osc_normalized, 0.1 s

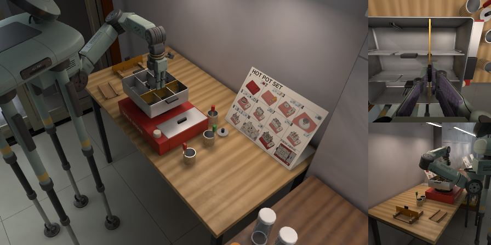R 432 -354 228, -1 -1 -100, -32 -95 1, 7. Base. Camera -475 -1104 1080, 61 41 -68, 56 -83 0

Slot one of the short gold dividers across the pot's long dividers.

[0.000, -0.001, -0.022, 0.000, 0.000, 0.000, 1.00, 0.000, 0.000, 0.000]
